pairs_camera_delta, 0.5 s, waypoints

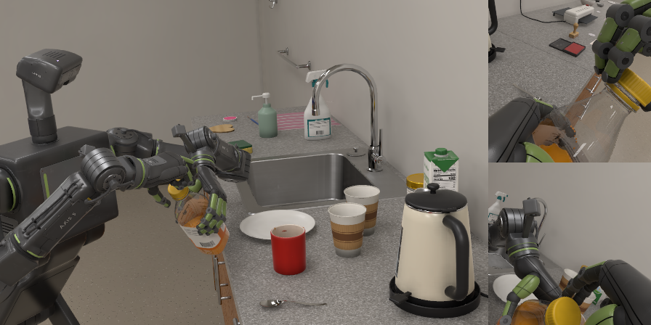R -140 58 1384, 30 62 72, 65 -69 32, 52, tips 15 13 124, 24 80 126, 6 81 125, -10 41 66, -21 39 60. L -117 131 1460, -44 85 -29, -78 -20 59, 48, tips 13 -14 124, 21 -79 125, 4 -75 130, -13 -81 122, -27 -86 110. Camera 696, -7 -95 -29

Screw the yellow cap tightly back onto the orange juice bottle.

R: position x=+0 y=-3 z=+1 rotation rx=-0.6 ry=+0.6 rz=+0.0 grip=-6 thumb thumb_x=+1 thumb_y=+5 thumb_z=+0 index index_x=+0 index_y=-2 index_z=+0 middle middle_x=+0 middle_y=-2 middle_z=+0 ring ring_x=+0 ring_y=-1 ring_z=-1 little little_x=+1 little_y=+0 little_z=-1 | L: position x=+0 y=-1 z=+0 rotation rx=+0.4 ry=+0.0 rz=-0.2 grip=-14 thumb thumb_x=+5 thumb_y=-53 thumb_z=-20 index index_x=-1 index_y=+28 index_z=-6 middle middle_x=+1 middle_y=+33 middle_z=-13 ring ring_x=+0 ring_y=+6 ring_z=-1 little little_x=+0 little_y=+0 little_z=+0
